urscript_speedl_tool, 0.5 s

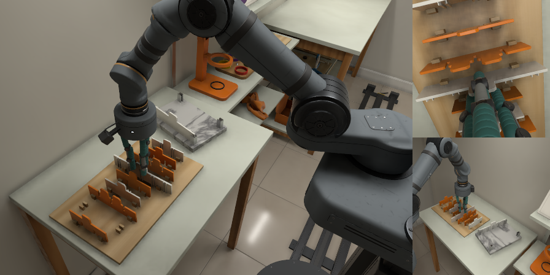R -139 668 622, 0 100 0, 100 0 -2, 28. Camera 1535, 4 66 75, 100 -7 0

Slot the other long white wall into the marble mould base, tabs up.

speedl(in_tool([0.000, 0.000, 0.001, 0.00, 0.00, 0.00]), a=5)
rq_move(255)
